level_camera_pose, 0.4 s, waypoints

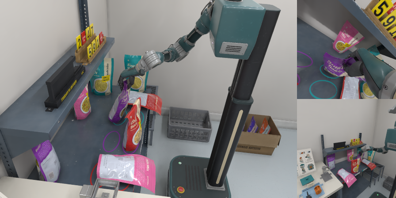R -85 643 1066, -11 99 4, -97 -11 23, 0, tips 17 49 120, 22 64 128, 4 62 126, -12 65 122, -30 93 108. Base. Camera 850, 3 55 84, 100 -5 0
R479661517489599504403489523000t500500500i500500500m500500500r500500500l500500500 B500500500

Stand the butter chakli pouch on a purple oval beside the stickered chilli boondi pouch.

R469658519506600499402506520000t502509496i499491498m500498500r500501500l500501499
